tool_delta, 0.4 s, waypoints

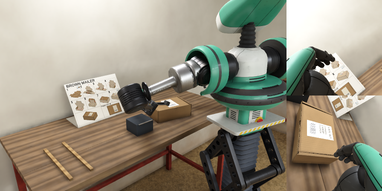R 344 531 1612, 1 100 1, -100 0 9, 93, tips 15 -7 124, 21 100 125, 4 100 125, -12 101 122, -28 101 104. L -25 529 1381, -24 61 75, 18 79 -59, 92, tips 15 7 125, 21 -100 126, 4 -100 126, -13 -101 122, -27 -99 105. Base. Camera 1559, -1 34 94, 100 3 0

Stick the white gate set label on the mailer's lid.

done
